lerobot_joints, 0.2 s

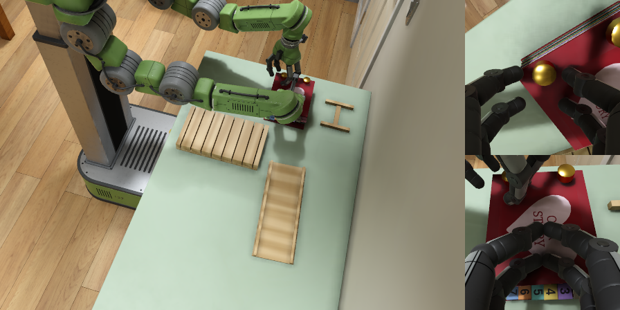R joints -1 23 57 17 82 -113 44, 633 -8 73, 3 71 -70, 100 -3 2, 0, tips 19 -5 146, 18 8 146, -18 6 145, -18 -7 145. L joints -11 19 51 45 74 -160 -130, 582 92 66, -2 -4 -100, 84 -54 0, 38, tips 18 26 147, 18 -27 147, -18 -26 146, -18 26 147. Torso joints 589. Base. Camera 627 -961 1219, -9 51 -85, 96 26 6
{"right_j1.pos": -1.3, "right_j2.pos": 22.9, "right_j3.pos": 57.3, "right_j4.pos": 17.1, "right_j5.pos": 82.1, "right_j6.pos": -112.9, "right_j7.pos": 43.8, "right_grip.pos": 0, "right_thumb_x.pos": 18.6, "right_thumb_y.pos": -5.0, "right_thumb_z.pos": 146.1, "right_index_x.pos": 18.4, "right_index_y.pos": 8.0, "right_index_z.pos": 146.2, "right_middle_x.pos": -18.4, "right_middle_y.pos": 5.6, "right_middle_z.pos": 145.0, "right_ring_x.pos": -18.4, "right_ring_y.pos": -7.3, "right_ring_z.pos": 144.8, "left_j1.pos": -10.5, "left_j2.pos": 19.5, "left_j3.pos": 51.3, "left_j4.pos": 45.4, "left_j5.pos": 73.5, "left_j6.pos": -159.9, "left_j7.pos": -130.0, "left_grip.pos": 30, "left_thumb_x.pos": 18.5, "left_thumb_y.pos": 26.4, "left_thumb_z.pos": 146.7, "left_index_x.pos": 18.4, "left_index_y.pos": -27.2, "left_index_z.pos": 146.7, "left_middle_x.pos": -18.4, "left_middle_y.pos": -25.9, "left_middle_z.pos": 146.5, "left_ring_x.pos": -18.4, "left_ring_y.pos": 25.7, "left_ring_z.pos": 146.9, "t1.pos": 588.5, "forward.pos": 0.0, "left.pos": 0.0, "turn_left.pos": 0.0}

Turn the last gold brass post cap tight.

{"right_j1.pos": -1.4, "right_j2.pos": 23.2, "right_j3.pos": 55.6, "right_j4.pos": 16.8, "right_j5.pos": 81.6, "right_j6.pos": -112.2, "right_j7.pos": 42.8, "right_grip.pos": 0, "right_thumb_x.pos": 18.6, "right_thumb_y.pos": -2.3, "right_thumb_z.pos": 144.9, "right_index_x.pos": 18.4, "right_index_y.pos": 4.7, "right_index_z.pos": 144.3, "right_middle_x.pos": -18.4, "right_middle_y.pos": 1.8, "right_middle_z.pos": 144.6, "right_ring_x.pos": -18.4, "right_ring_y.pos": -4.3, "right_ring_z.pos": 144.8, "left_j1.pos": -10.8, "left_j2.pos": 20.5, "left_j3.pos": 55.5, "left_j4.pos": 40.6, "left_j5.pos": 73.1, "left_j6.pos": -160.1, "left_j7.pos": -123.1, "left_grip.pos": 22, "left_thumb_x.pos": 18.5, "left_thumb_y.pos": 21.6, "left_thumb_z.pos": 146.7, "left_index_x.pos": 18.4, "left_index_y.pos": -23.1, "left_index_z.pos": 146.2, "left_middle_x.pos": -18.4, "left_middle_y.pos": -21.5, "left_middle_z.pos": 146.5, "left_ring_x.pos": -18.4, "left_ring_y.pos": 20.3, "left_ring_z.pos": 146.9, "t1.pos": 587.7, "forward.pos": 0.0, "left.pos": 0.0, "turn_left.pos": 0.0}
